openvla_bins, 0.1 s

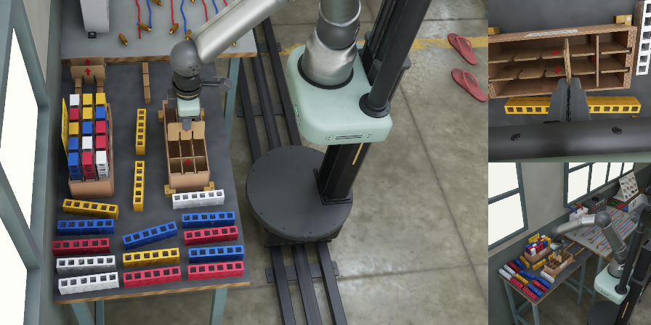R -141 -96 1424, -9 57 81, 15 82 -56, 2. Base. Camera 2093, 9 -57 -81

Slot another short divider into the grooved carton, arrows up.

128 131 133 128 128 128 0 128 128 128
